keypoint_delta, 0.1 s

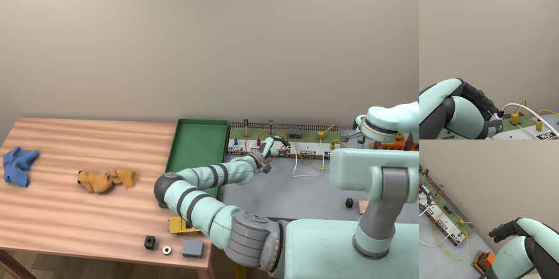R 316 909 718, 0 100 0, 11 0 99, 81, tips 13 -10 103, 18 89 104, 3 90 105. L 145 1117 872, 85 51 17, -8 43 -90, 7, tips 12 -29 104, 18 -49 105, 3 -49 105. Camera 1236, -8 77 64, 99 11 0

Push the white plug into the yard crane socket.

R500500500 L489508506507481525500489513t501488496i500507497m500505498
